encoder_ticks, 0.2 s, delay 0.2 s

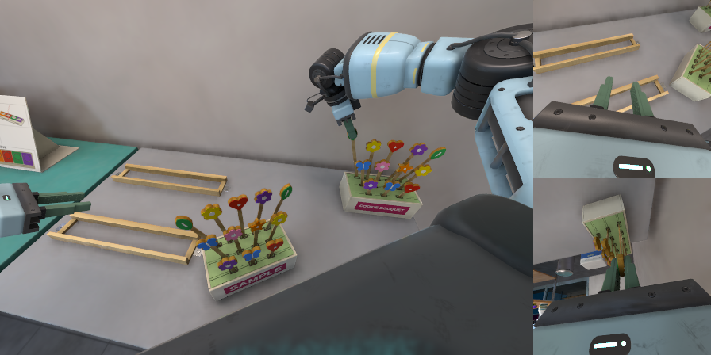R joints 126 41 -129 72 -86 103 -39, 495 -469 262, -25 -48 -84, 87 -49 2, 9. L joints 50 55 -29 98 95 -64 -41, 531 276 217, 43 -69 -59, -87 -48 -8, 32. Torso joints 512. Base. Head -21 43. Camera 97 -30 575, 68 -26 -69, -36 -93 0
3477,2517,580,2869,1072,3216,1603,9,2614,2669,1719,3161,3130,1320,1580,32,512,0,0,2048,1806,2543

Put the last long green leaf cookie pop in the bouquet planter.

3466,2523,578,2872,1066,3204,1607,9,2614,2669,1719,3161,3130,1320,1580,32,512,0,0,2048,1807,2543
